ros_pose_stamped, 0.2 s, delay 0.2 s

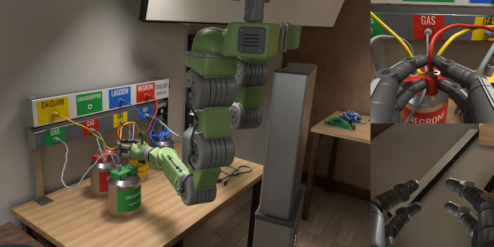R 427 -644 535, 30 -79 -53, 43 61 -66, 35, tips 18 -25 147, 18 25 147, -18 25 146, -18 -25 147. L 582 -100 244, 98 -21 -2, -21 -98 0, 3, tips 18 6 147, 18 -13 149, -18 -14 147, -18 14 146. Base. Camera -244 1055 767, 40 -87 -28, -90 -43 4
right_pose: {position: {x: 0.4271, y: -0.6444, z: 0.5348}, orientation: {x: 0.134, y: 0.865, z: -0.420, w: 0.239}}
right_gripper: {position: 0.0345}
right_thumb: {thumb_x: 0.0184, thumb_y: -0.0253, thumb_z: 0.1467}
right_index: {index_x: 0.0184, index_y: 0.0253, index_z: 0.1465}
right_middle: {middle_x: -0.0184, middle_y: 0.0254, middle_z: 0.1464}
right_ring: {ring_x: -0.0184, ring_y: -0.0248, ring_z: 0.1466}
left_pose: {position: {x: 0.5822, y: -0.1004, z: 0.2439}, orientation: {x: 0.711, y: -0.076, z: 0.696, w: 0.074}}
left_gripper: {position: 0.0027}
left_thumb: {thumb_x: 0.0184, thumb_y: 0.0060, thumb_z: 0.1468}
left_index: {index_x: 0.0184, index_y: -0.0126, index_z: 0.1488}
left_middle: {middle_x: -0.0184, middle_y: -0.0139, middle_z: 0.1465}
left_ring: {ring_x: -0.0184, ring_y: 0.0137, ring_z: 0.1463}
base: {forward: 0.0000, left: 0.0000, turn_left: 0.000}

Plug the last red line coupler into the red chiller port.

right_pose: {position: {x: 0.4271, y: -0.6444, z: 0.5347}, orientation: {x: 0.134, y: 0.865, z: -0.420, w: 0.238}}
right_gripper: {position: 0.0347}
right_thumb: {thumb_x: 0.0184, thumb_y: -0.0255, thumb_z: 0.1466}
right_index: {index_x: 0.0184, index_y: 0.0254, index_z: 0.1465}
right_middle: {middle_x: -0.0184, middle_y: 0.0255, middle_z: 0.1463}
right_ring: {ring_x: -0.0184, ring_y: -0.0249, ring_z: 0.1465}
left_pose: {position: {x: 0.5949, y: -0.1038, z: 0.2440}, orientation: {x: 0.711, y: -0.074, z: 0.695, w: 0.075}}
left_gripper: {position: 0.0000}
left_thumb: {thumb_x: 0.0183, thumb_y: -0.0115, thumb_z: 0.1382}
left_index: {index_x: 0.0184, index_y: 0.0164, index_z: 0.1331}
left_middle: {middle_x: -0.0184, middle_y: 0.0102, middle_z: 0.1353}
left_ring: {ring_x: -0.0184, ring_y: -0.0093, ring_z: 0.1357}
base: {forward: -0.0001, left: 0.0000, turn_left: 0.000}
